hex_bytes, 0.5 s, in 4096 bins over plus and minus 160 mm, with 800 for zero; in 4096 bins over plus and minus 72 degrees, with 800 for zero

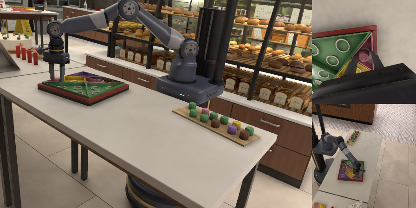R -428 398 1236, 1 100 1, -95 1 30, 43. Base. Camera 1269, 4 36 93, 99 -11 0

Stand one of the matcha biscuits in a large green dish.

7B75AC66F80080080098C800800800
